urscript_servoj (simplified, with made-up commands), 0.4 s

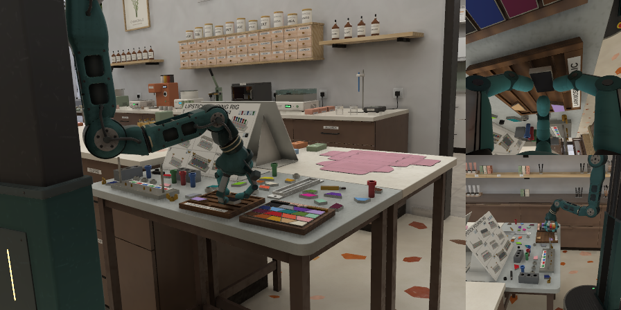R joints 39 -5 107 4 -68 -158, 360 -165 35, 14 27 -95, -57 81 15, 25, tips 0 -24 137, 21 12 137, -13 7 132. Torso joints 811. Base. Camera -617 -717 362, 86 47 -18, 47 -88 -5
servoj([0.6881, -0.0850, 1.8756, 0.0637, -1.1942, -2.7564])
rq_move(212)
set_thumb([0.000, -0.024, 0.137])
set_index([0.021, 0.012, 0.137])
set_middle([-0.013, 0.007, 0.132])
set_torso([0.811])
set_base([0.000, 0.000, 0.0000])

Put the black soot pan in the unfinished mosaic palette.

servoj([0.7037, -0.0854, 1.8583, 0.0963, -1.1803, -2.8082])
rq_move(238)
set_thumb([0.000, -0.017, 0.133])
set_index([0.012, 0.007, 0.132])
set_middle([-0.012, 0.007, 0.132])
